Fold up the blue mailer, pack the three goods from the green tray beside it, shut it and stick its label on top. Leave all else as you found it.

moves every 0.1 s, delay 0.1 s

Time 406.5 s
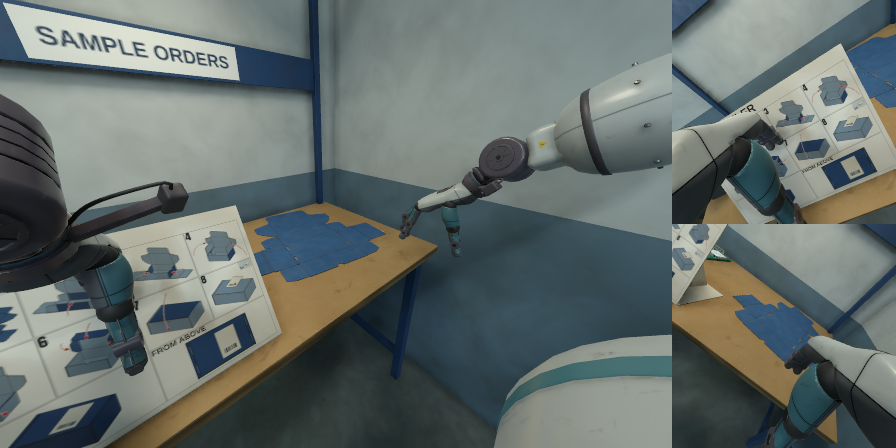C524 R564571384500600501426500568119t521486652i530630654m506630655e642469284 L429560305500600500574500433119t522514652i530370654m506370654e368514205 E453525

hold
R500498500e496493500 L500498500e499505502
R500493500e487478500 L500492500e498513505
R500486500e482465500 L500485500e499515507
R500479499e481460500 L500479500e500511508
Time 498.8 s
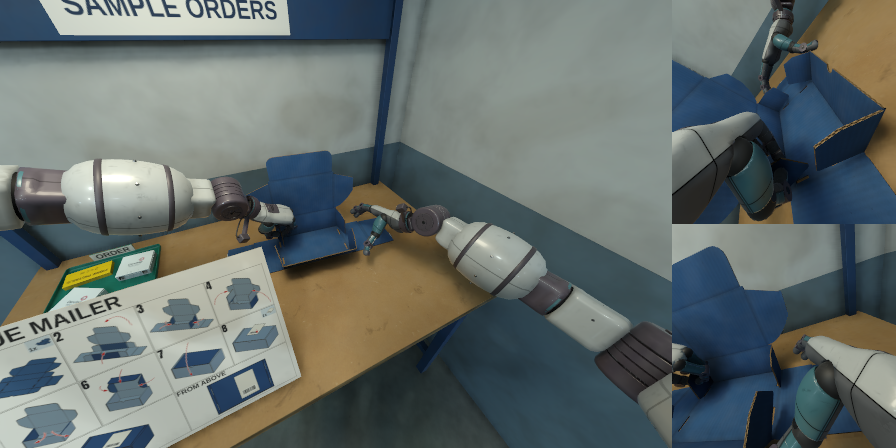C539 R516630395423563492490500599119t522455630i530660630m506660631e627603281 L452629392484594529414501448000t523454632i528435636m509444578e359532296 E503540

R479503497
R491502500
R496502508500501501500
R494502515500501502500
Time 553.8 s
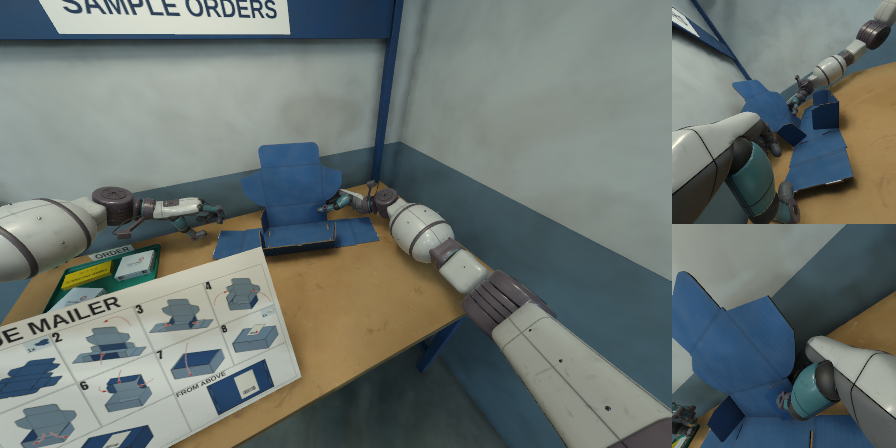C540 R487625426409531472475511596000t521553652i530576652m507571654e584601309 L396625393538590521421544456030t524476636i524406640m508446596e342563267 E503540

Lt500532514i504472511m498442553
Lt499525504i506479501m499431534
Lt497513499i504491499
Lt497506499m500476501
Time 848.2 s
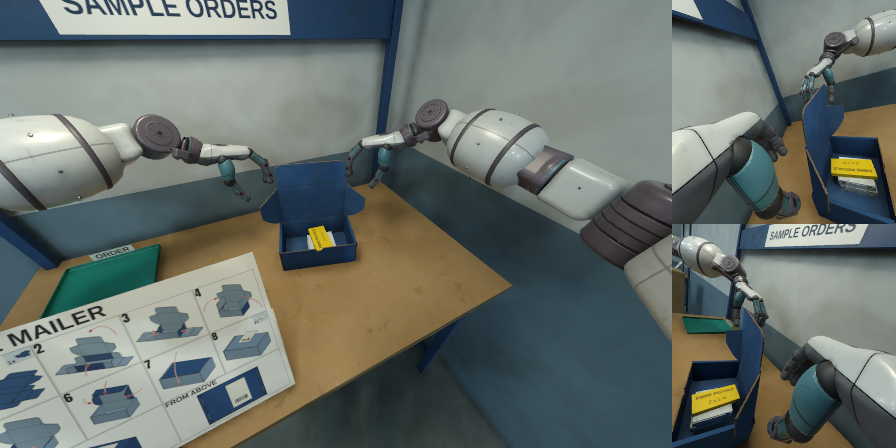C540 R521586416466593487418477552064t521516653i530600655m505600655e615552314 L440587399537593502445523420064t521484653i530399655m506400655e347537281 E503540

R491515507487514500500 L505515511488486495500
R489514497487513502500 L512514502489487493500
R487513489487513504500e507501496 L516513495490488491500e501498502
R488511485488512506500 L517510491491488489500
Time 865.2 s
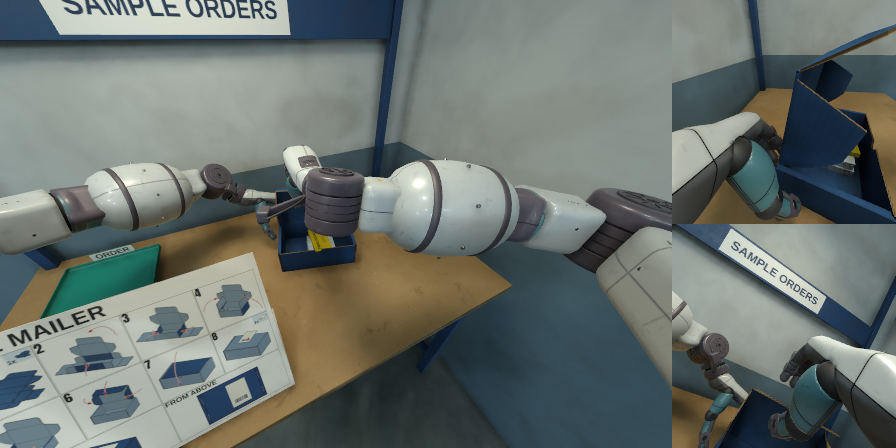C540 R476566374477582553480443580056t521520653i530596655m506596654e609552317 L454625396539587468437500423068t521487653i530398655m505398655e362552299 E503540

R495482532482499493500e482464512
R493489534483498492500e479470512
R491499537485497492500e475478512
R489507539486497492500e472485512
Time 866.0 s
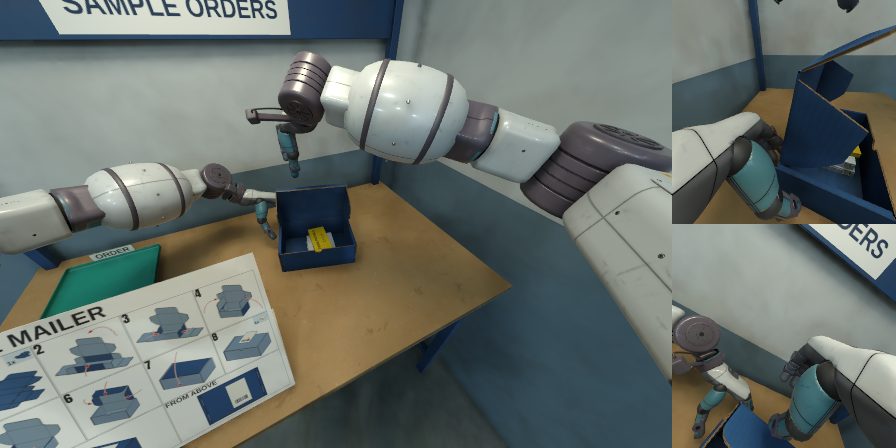C540 R470565398494598517468482593056t521520653i530596655m506596654e590536325 L454626396539587468437500423068t521487653i530398655m505398655e363552298 E503540

R501500499
hold
R501505496
R502512490501499500500
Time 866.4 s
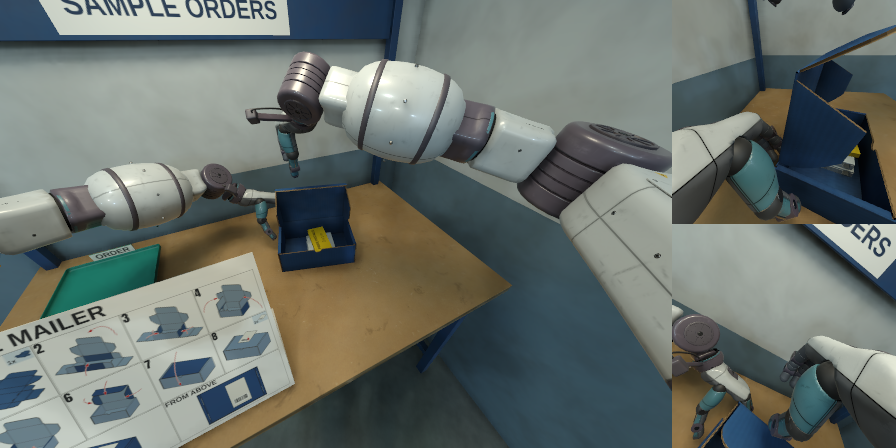C540 R471565398493598518468481593056t521520653i530596655m506596654e590537326 L454625396539587468437500423068t521487653i530398655m505398655e362552299 E503540

R502518484
R503519482501499500500
R502520484498499499500
R501523490492499497500e500504500
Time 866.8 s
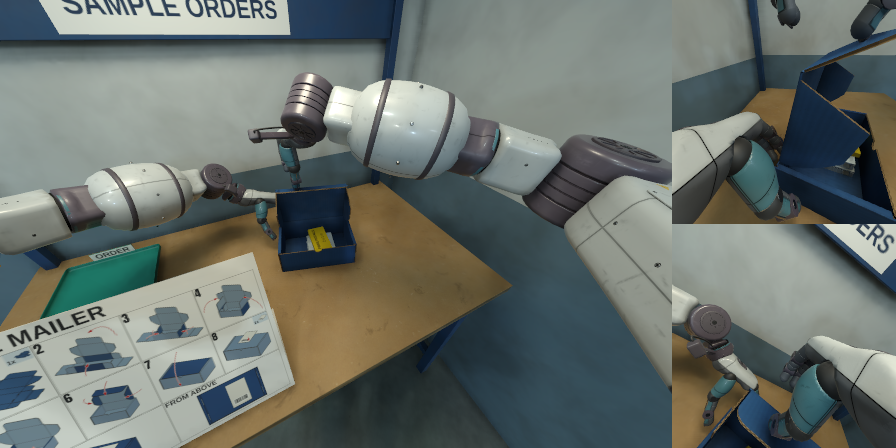C540 R472573391494598518466481592056t521520653i530596655m506596654e594541324 L454625396539587468437500423068t521487653i530398655m505398655e362552299 E503540

R499525496488500496500e492501503
R499526500487500495500e486502505
R499526500487500495500e487505504
R500525499489500496500t500501500e487506504
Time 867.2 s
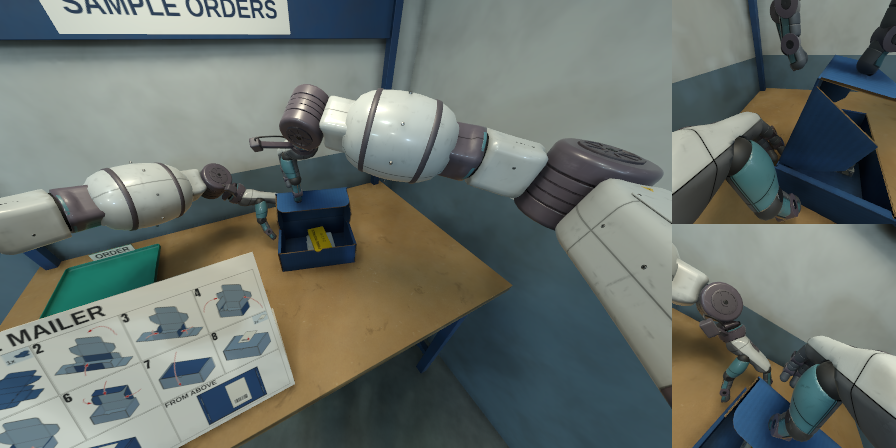C540 R472583389500600500465500594056t521519653i530596655m506596654e589542326 L454625396539587468437500423068t521487653i530398655m505398655e363552299 E503540

R501523495e496509501
R502523491500500500500e505513498
R503521488508500503500e518516493
R504521485514500505500t501503500e525520490
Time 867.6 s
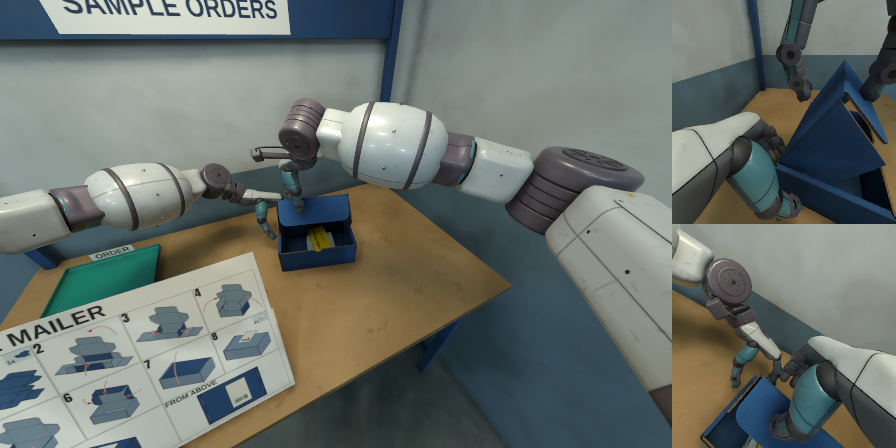C539 R472591386501600499465501594057t521518653i530596655m506596654e591546325 L454625396539587468437500423068t521487653i530398655m505398655e363552299 E503540

R505520483518500507500e529525487
R505519482520500507500e527527486
R504519483520500507500e523530486
R503520484520500508500t500502500i500499500e521534485
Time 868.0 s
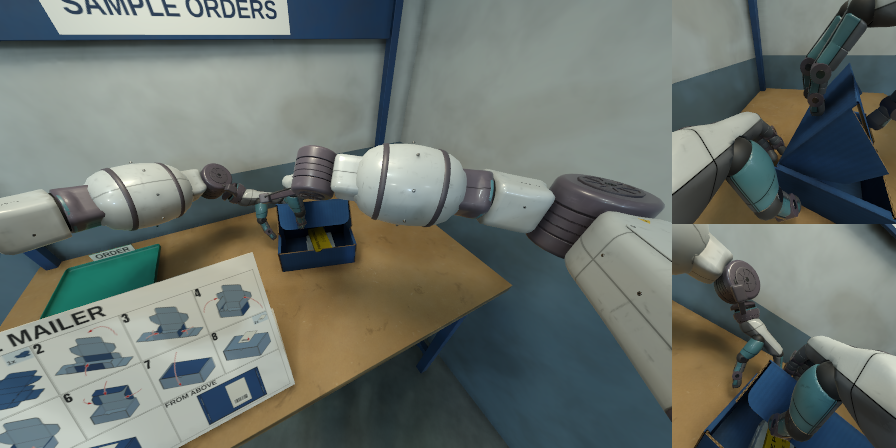C539 R474598380492597525467474591056t522520653i530597655m506596654e601556320 L454625396539587468437500423068t521487653i530398655m505398655e362552299 E503540

R504521485520500508500i500498500e519538483
R504521485520500507500e516539482
R503517488515500506500
R501510494508500503500i499497499
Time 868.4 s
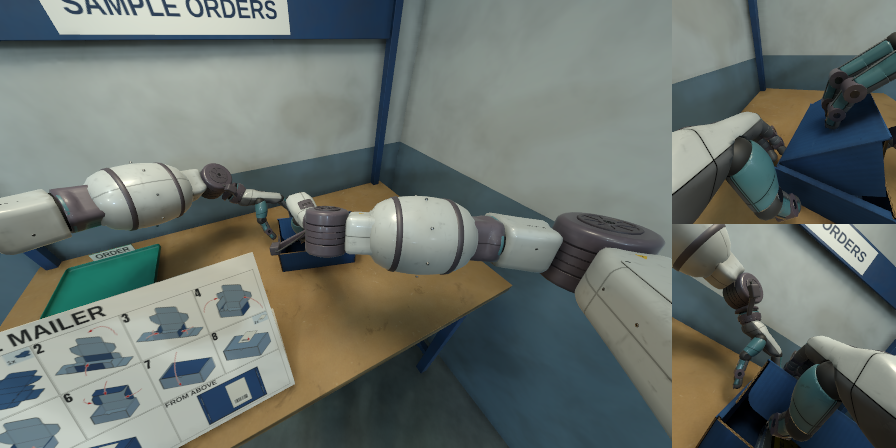C540 R475605375483586548470449581056t522520653i530598655m506596654e607571314 L454625396539587468437500423068t521487653i530398655m505398655e362552299 E503540

R500502499
Ri499496499
hold
R500503499498499500500t499502499
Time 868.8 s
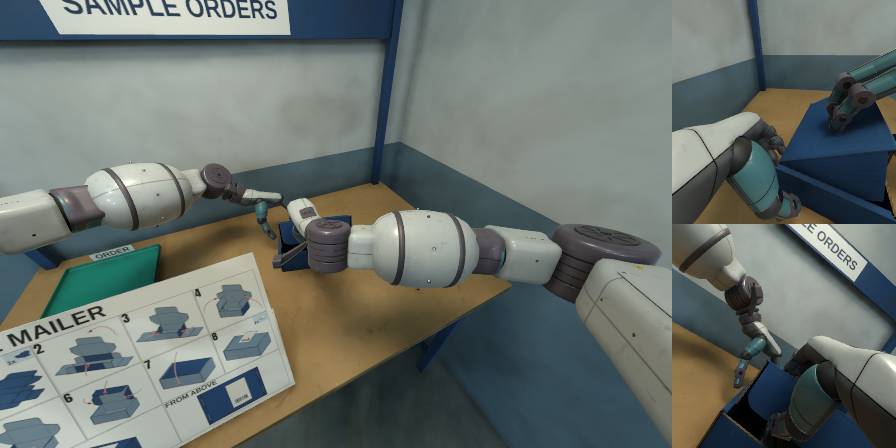C540 R475606375482585550471447580056t522520653i529597654m506596654e608572313 L454625396539587468437500423068t521487653i530398655m505398655e363552299 E503540

R500506498495499498500
R500508497491500497500
R500509497487500495500i501496500
R500508498484500494500t500504500e492480510
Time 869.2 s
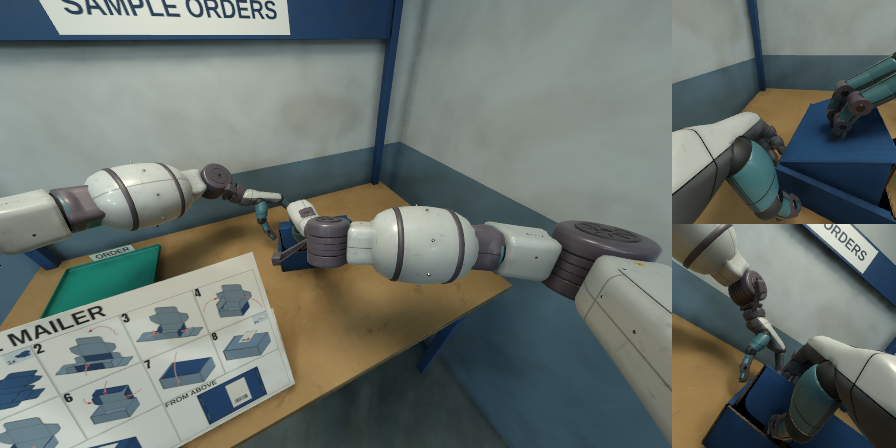C539 R475609373485591539469458585056t521519653i529596654m506596654e606570315 L454625396538587468437500423068t521487653i530398655m505398655e362552299 E503540

R499506499483500494500
R499505498483500494500
R499505498482499493500
R499505497482499493500
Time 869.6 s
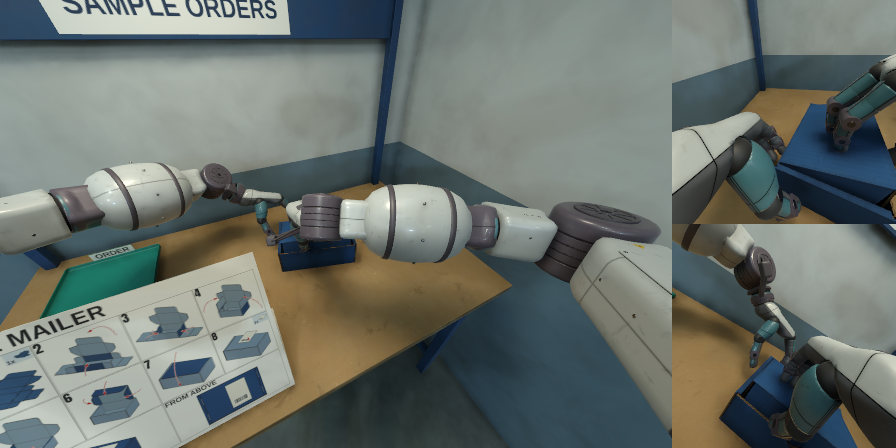C540 R475611371494598517466482592053t521522653i530594654m506596654e602562318 L454625396538587468437500423068t521487653i530398655m505398655e362552299 E503540

R500505497483500494500t500499500i500499500m499499500e486484509
R500506496483500494500t500498500
R501505497483500494500i500500501
R500505497486500495500i500501501m500499500
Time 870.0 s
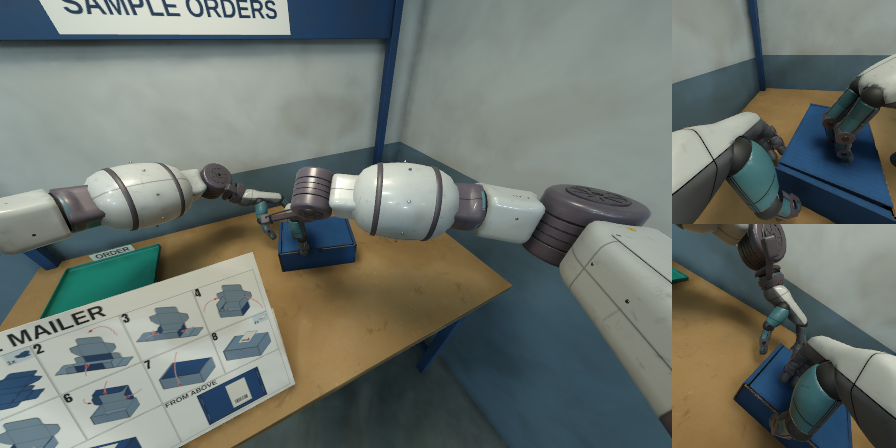C540 R476614369502600493465507593053t521521653i530594654m505596654e597557322 L454625396539587468437500423068t521487653i530398655m505398655e362552299 E503540

hold
R500504499i500501500m501500500
hold
hold
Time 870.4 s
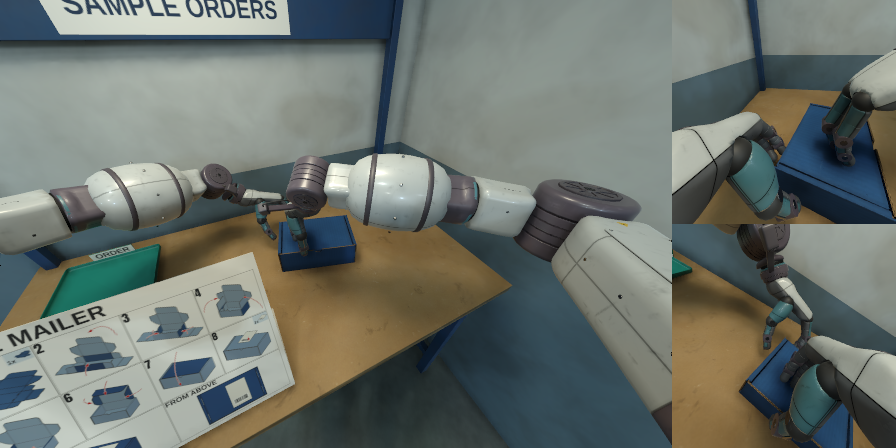C539 R476613369504599488466513593054t521521653i530596655m506595654e595556323 L454625396539587468437500423068t521487653i530398655m505398655e362552299 E503540

hold
R500506500
R500508500
hold
R500505499 L499500501
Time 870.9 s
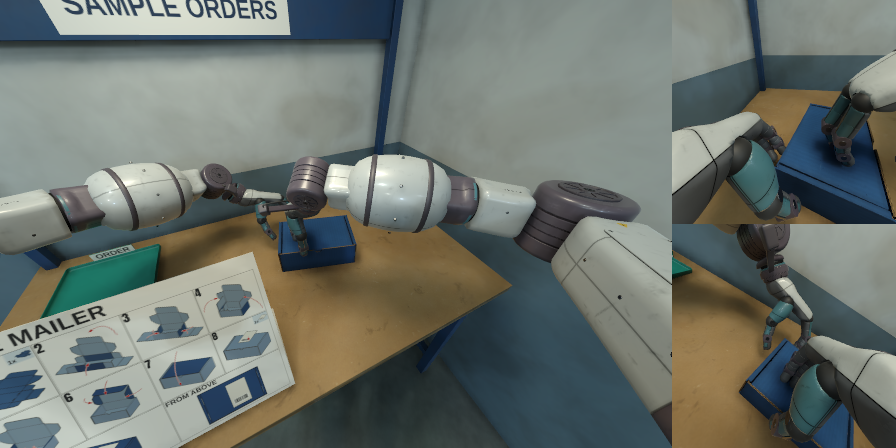C539 R476613369503599488466512593054t521521653i530595654m506595654e595557323 L454625396539587468437500423068t521487653i530398655m505398655e362552299 E503540

R500493499 L491496506
R501479500499499499500e500485502 L482490511
R505468505500495500500e507480500 L479478510
R511467508501491501500e513482497 L483468505
